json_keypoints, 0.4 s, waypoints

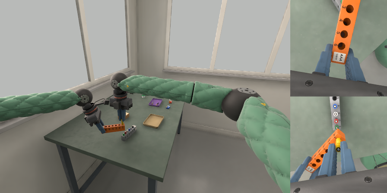R 751 258 153, 0 0 -100, -21 -98 0, 9. L 710 354 98, 14 -31 -94, -92 -39 0, 23. Camera 154 23 541, 91 16 -38, 18 -98 0
{"right": {"points": [750.3, 257.3, 272.7, 753.6, 271.8, 152.7, 747.5, 243.3, 152.7]}, "left": {"points": [693.3, 391.9, 210.9, 690.0, 345.8, 98.1, 729.8, 362.9, 98.2]}}

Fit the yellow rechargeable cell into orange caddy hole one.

{"right": {"points": [750.1, 257.3, 262.8, 752.6, 267.3, 142.8, 748.4, 247.7, 142.8]}, "left": {"points": [693.1, 392.4, 211.0, 700.5, 350.6, 98.3, 718.9, 358.5, 98.3]}}
